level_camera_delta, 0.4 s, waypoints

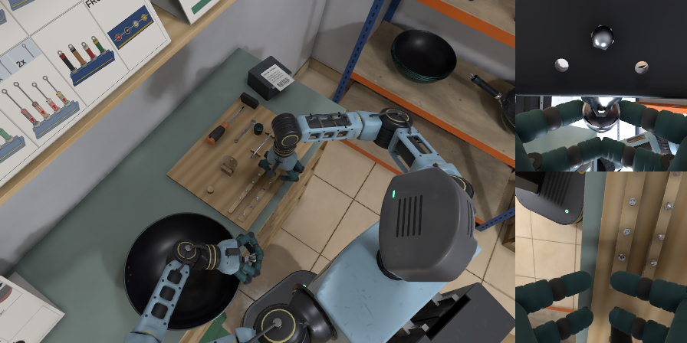R 158 1010 521, 7 100 -7, -88 9 46, 14, tips 19 -15 109, 19 15 109, -19 14 109, -19 -15 109. L 99 975 254, 91 40 13, -15 1 99, 20, tips 19 18 108, 19 -18 108, -19 -4 107, -19 5 107. Base. Camera 1090, 8 88 46, 100 -9 0

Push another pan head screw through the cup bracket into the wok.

R487519516522514499500t500500500i500500500m500500500r500499500 L500500500500500500485t500488493i500518487m500515487r500485486 B500500500
